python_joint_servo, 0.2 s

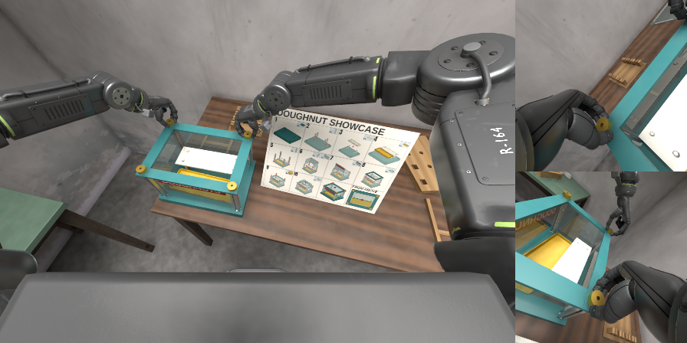R joints 98 18 -118 86 102 -29 -3, 546 34 207, 0 -1 -100, 42 91 -1, 18, tips 11 21 104, 21 51 105, 5 51 105, -9 34 54, -18 33 48. L joints 94 57 -112 87 88 -36 8, 601 295 207, -2 1 -100, -91 41 2, 18, tips 14 -25 104, 20 -55 105, 5 -56 105, -8 -34 53, -17 -33 48. Torso joints 794. Base. Head 0 58. Camera 123 0 669, 52 0 -85, 0 -100 0
right.servo_j([1.714, 0.322, -2.060, 1.502, 1.777, -0.508, -0.049])
right.gripper.move(0.018)
right.move_thumb(0.011, 0.021, 0.104)
right.move_index(0.021, 0.051, 0.105)
right.move_middle(0.005, 0.051, 0.105)
right.move_ring(-0.009, 0.034, 0.054)
right.move_little(-0.018, 0.033, 0.048)
left.servo_j([1.641, 0.994, -1.951, 1.519, 1.534, -0.627, 0.141])
left.gripper.move(0.018)
left.move_thumb(0.014, -0.025, 0.104)
left.move_index(0.020, -0.055, 0.105)
left.move_middle(0.005, -0.056, 0.105)
left.move_ring(-0.008, -0.034, 0.053)
left.move_little(-0.017, -0.033, 0.048)
torso.move(0.794)
base.move(0.000, 0.000, 0.000)
head.move(0.000, 1.018)

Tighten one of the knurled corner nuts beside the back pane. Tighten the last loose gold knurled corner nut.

right.servo_j([1.812, 0.277, -2.171, 1.639, 1.211, -0.530, 0.926])
right.gripper.move(0.003)
right.move_thumb(0.015, 0.037, 0.101)
right.move_index(0.019, 0.041, 0.103)
right.move_middle(0.005, 0.045, 0.102)
right.move_ring(-0.009, 0.034, 0.052)
right.move_little(-0.018, 0.033, 0.047)
left.servo_j([1.509, 0.954, -1.759, 1.299, 2.022, -0.803, -0.737])
left.gripper.move(0.003)
left.move_thumb(0.014, -0.040, 0.100)
left.move_index(0.019, -0.047, 0.103)
left.move_middle(0.005, -0.048, 0.102)
left.move_ring(-0.008, -0.034, 0.051)
left.move_little(-0.017, -0.032, 0.047)
torso.move(0.793)
